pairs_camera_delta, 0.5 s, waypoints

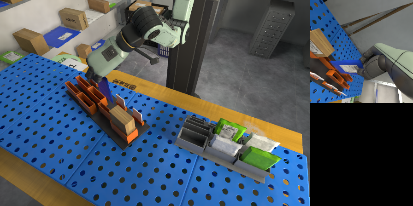R -199 -104 650, -45 16 88, -69 56 -46, 3, tips 20 46 148, 31 68 150, 8 68 149, -13 51 67. Camera 774, 1 -65 -76

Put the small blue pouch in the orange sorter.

position x=-12 y=+28 z=+20 rotation rx=-3.7 ry=+1.6 rz=-1.0 grip=-3 thumb thumb_x=+3 thumb_y=+23 thumb_z=-10 index index_x=-3 index_y=-13 index_z=-5 middle middle_x=-1 middle_y=-11 middle_z=-5 ring ring_x=+0 ring_y=-1 ring_z=+0
